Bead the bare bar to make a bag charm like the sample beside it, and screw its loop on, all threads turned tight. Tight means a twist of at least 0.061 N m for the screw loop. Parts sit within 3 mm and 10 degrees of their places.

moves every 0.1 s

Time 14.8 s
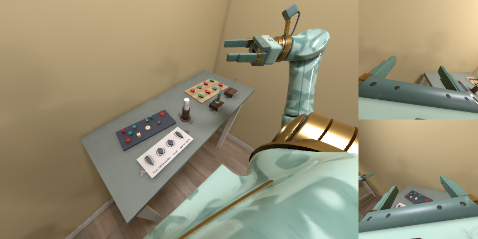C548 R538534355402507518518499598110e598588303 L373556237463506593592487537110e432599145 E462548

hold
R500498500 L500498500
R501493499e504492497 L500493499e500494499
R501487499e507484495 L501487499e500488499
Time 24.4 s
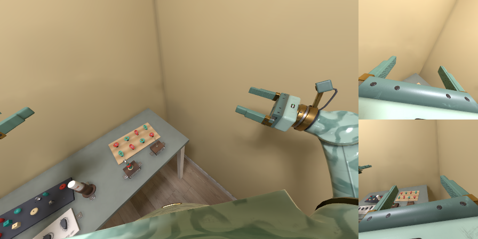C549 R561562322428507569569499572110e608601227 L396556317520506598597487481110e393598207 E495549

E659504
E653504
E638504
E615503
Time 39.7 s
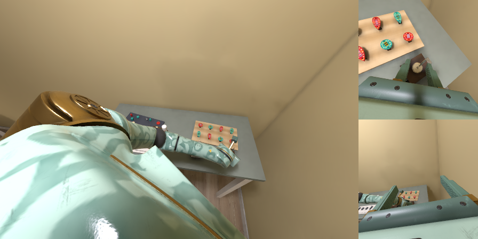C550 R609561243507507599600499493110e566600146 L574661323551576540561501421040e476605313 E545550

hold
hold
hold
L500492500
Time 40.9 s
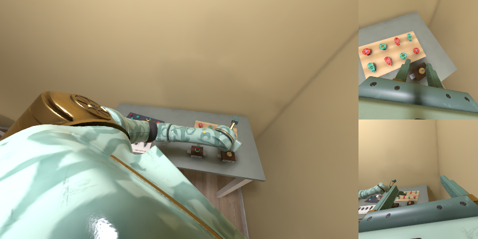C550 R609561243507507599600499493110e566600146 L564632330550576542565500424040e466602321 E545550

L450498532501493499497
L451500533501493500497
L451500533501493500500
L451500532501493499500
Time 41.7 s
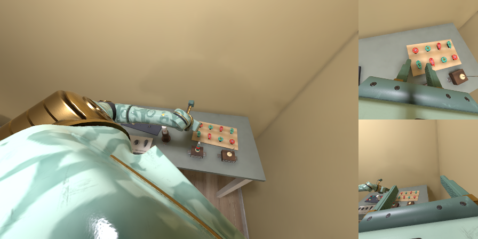C550 R609561243507507599600499493110e566600146 L522632357542573554579500439037e426583330 E545550

L449500528501493500500
L448500526501492500500
L447499524501492500497
L446500522501493500500
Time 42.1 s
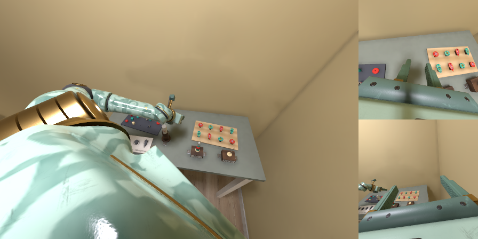C550 R609561243507507599600499493110e566600146 L496632370535572560586500449037e410559332 E545550

L446500521501493500500
L445502519501493500500
L445503517501493500500
L445507515501493500500
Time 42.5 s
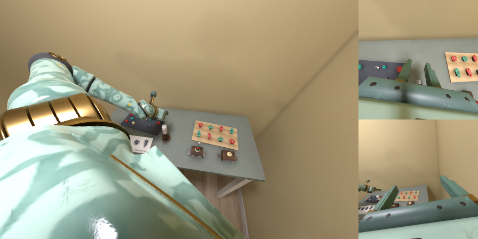C550 R609561243507507599600499493110e566600146 L475632377531571563590500457034e408542334 E545550

L445511514501493500500
L445517513501493500500
L447521512501493499500
L448523511501493499500
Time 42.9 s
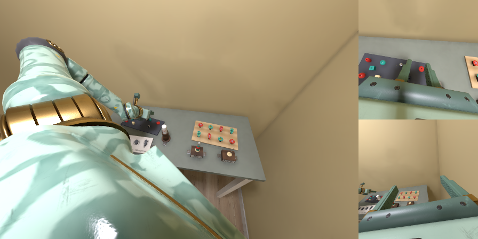C550 R609561243507507599600499493110e566600146 L452639383525570567594500466034e409536334 E545550

L449524511501493500500
L449525511501494501500
L450526511501494500500
L452524512501494500500
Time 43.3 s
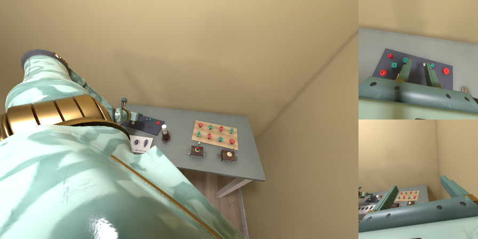C550 R609561243507507599600499493110e566600146 L430650388519569570597500474034e407543332 E545550

L457522512501494500497
L468517510501495500500
L480510507
L490504503
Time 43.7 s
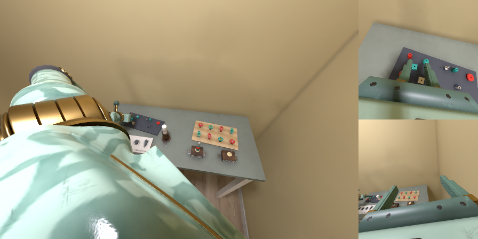C550 R609561243507507599600499493110e566600146 L416658392515568572598499480031e405552330 E545550

L497501501500499501500
hold
hold
hold
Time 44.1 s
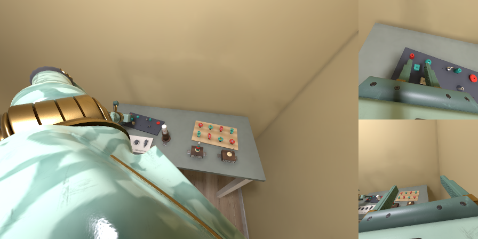C550 R609561243507507599600499493110e566600146 L415658392514568572598500481031e405552330 E545550

L501504503500498499500
L502510506500497499500
L502514505500497500500
L501515503
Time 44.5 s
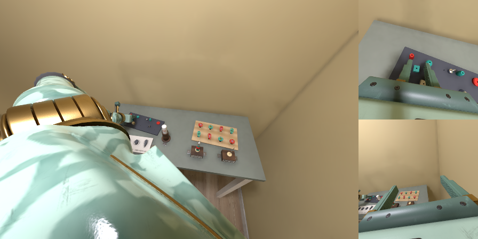C550 R609561243507507599600499493110e566600146 L416662394512568572599499484031e406557328 E545550

L500512501
L500508500
hold
hold
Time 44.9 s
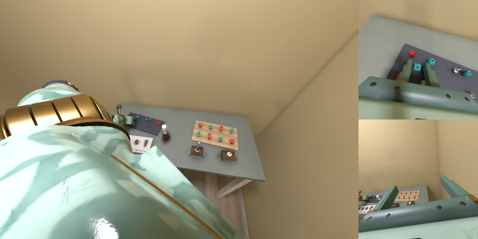C550 R609561243507507599600499493110e566600146 L416666394512568572599500485031e406561327 E545550

L500499500501500500469
L500500500
hold
hold
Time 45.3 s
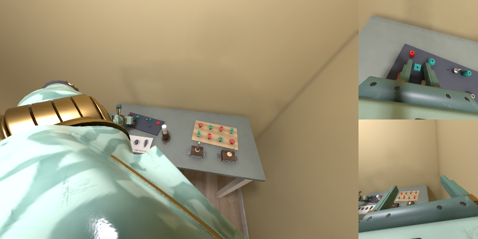C550 R609561243507507599600499493110e566600146 L416666395512568573599500485030e406562327 E545550

hold
hold
hold
hold
L500493500
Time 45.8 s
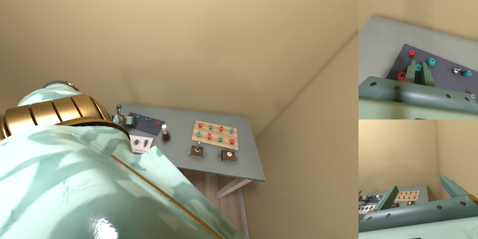C550 R609561243507507599600499493110e566600146 L416666394512568573599500485015e406562327 E545550

L501485500
L506475498
L514467495
L528467492
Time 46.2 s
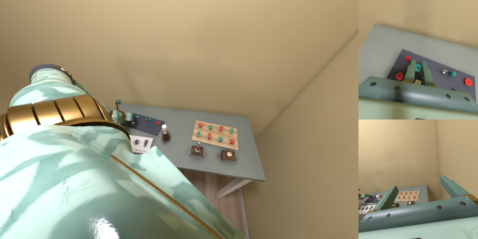C550 R609561243507507599600499493110e566600146 L420654393511568573599500485015e406551330 E545550

L542472489
L549475488500500500500
L550476488
L551476489
